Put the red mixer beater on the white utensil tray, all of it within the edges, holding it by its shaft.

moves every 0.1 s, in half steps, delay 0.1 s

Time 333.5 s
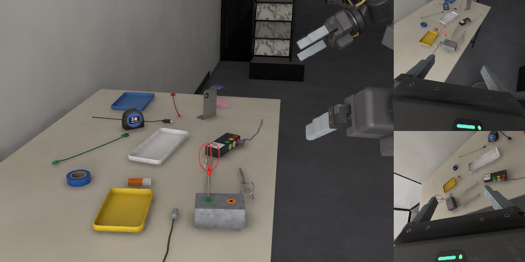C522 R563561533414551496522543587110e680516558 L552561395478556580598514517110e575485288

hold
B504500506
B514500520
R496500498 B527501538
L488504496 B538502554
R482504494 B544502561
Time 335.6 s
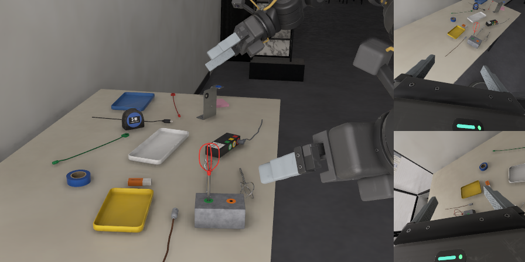C522 R505561504418551474499543590110e612516558 L531561368458556572590514542110e580485271

R512548478502480508473
R520572472504470512500
R526582474504466516460
R528588472504464522500
R530588471506466524475
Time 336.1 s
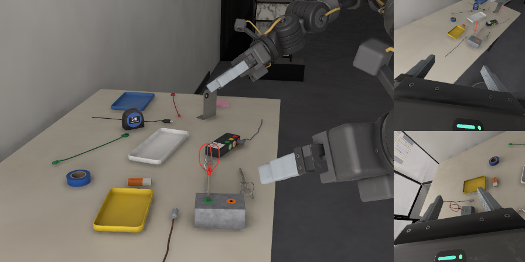C522 R509575498421545459476539589075e613520559 L531561368458556572590514542110e581485271

R529592469508468526500
R527594468510470528487
R523594464513474530500
R517594462513476532500
R509596456515476532500
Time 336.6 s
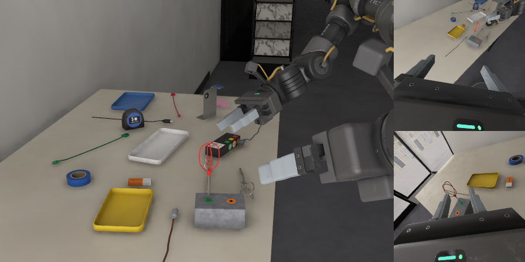C522 R515598490425532442447523581044e604532561 L531561368458556572590514542110e581485271

R503592452515478530500
R497578452514484526500
R495560460512488520500
R496534478
R500512492502498504500
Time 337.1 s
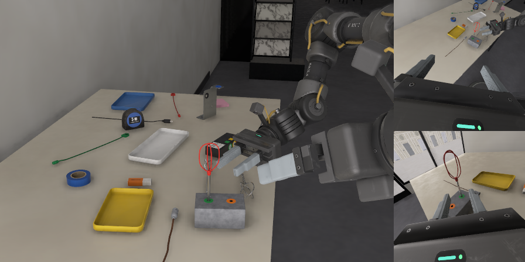C522 R515617479429523434432501573044e588552558 L530561368458556572590514542110e581485271

hold
hold
hold
hold
R484504484
R467510471
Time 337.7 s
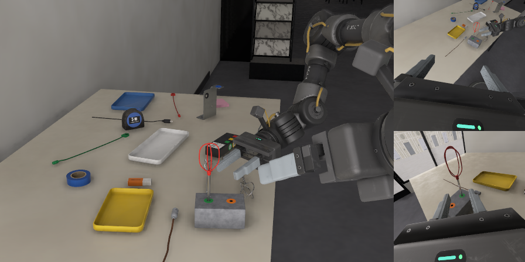C522 R515618479428522434432500573044e587553558 L530561368458556572590514542110e581485271

R455514459
R453516457
R459512463502500498500
R469508471
R486504484
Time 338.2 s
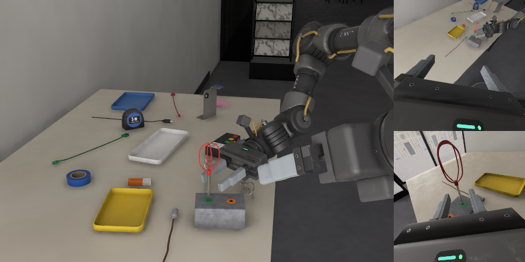C522 R506621470429523434432500573044e579561554 L530561368458556572590514542110e581485271

R496502494500500500500
hold
R500500500500500500460
R500500500500500500460
R500500500500500500460
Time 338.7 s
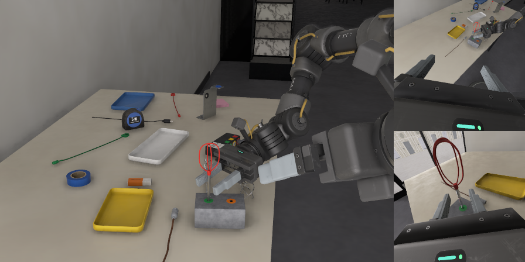C522 R504621468429523434432500573039e577562553 L530561368458556572590514542110e581485271

R500500500500500500468
hold
hold
hold
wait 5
R502484500
